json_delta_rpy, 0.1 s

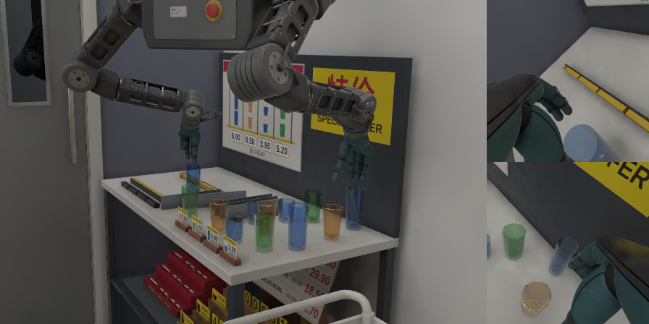R 195 -284 190, -13 20 -97, 99 -2 -14, 96, tips 15 -12 123, 21 106 124, 4 106 125, -13 107 122. L 312 325 146, 0 0 -100, -66 -75 0, 69, tips 15 -5 125, 23 -89 126, 7 -88 125, -10 -40 66. Base. Camera -1128 -829 519, 82 54 -20, 55 -83 1

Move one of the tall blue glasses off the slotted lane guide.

{"left": {"position": {"x": 0.9, "y": 0.5, "z": -9.2}, "rotation": {"roll": 0.0, "pitch": -0.3, "yaw": 0.0}, "grip": 0.72}}
